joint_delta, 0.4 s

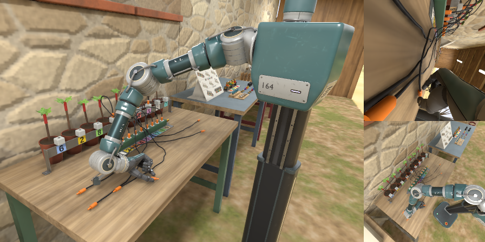R joints 55 52 -110 63 -73 99 -53, 259 -356 18, -56 58 -59, -74 -68 3, 10, tips 15 29 124, 15 65 125, 7 43 74, -10 40 66, -21 39 59. Torso joints 830. Base. Camera 728 226 558, -68 -63 -37, -69 72 6

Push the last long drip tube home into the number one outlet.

R491491500486498491497497t500504500i500497500m500500500r500500500l500500500 B500500500
